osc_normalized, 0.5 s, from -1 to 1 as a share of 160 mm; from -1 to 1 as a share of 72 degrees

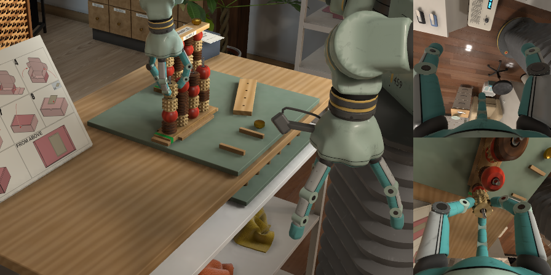R 511 -412 159, -13 -3 -99, -64 76 7, 33, tips 0 -24 145, 22 13 145, -21 12 145. L 390 358 309, 0 0 -100, 0 -100 0, 142, tips 0 82 147, 71 -41 147, -71 -41 147. Base. Camera 731 1064 826, -19 -86 -48, -98 19 3

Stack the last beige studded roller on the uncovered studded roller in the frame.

[0.002, -0.002, -0.006, 0.000, 0.000, 0.000, 0.75, 0.000, -0.023, 0.013, 0.032, 0.015, 0.021, -0.029, 0.025, 0.020, 0.000, 0.000, 0.000, 0.000, 0.000, 0.000, -1.00, 0.000, 0.000, 0.000, 0.000, 0.000, 0.000, 0.000, 0.000, 0.000, 0.000, 0.000, 0.000]
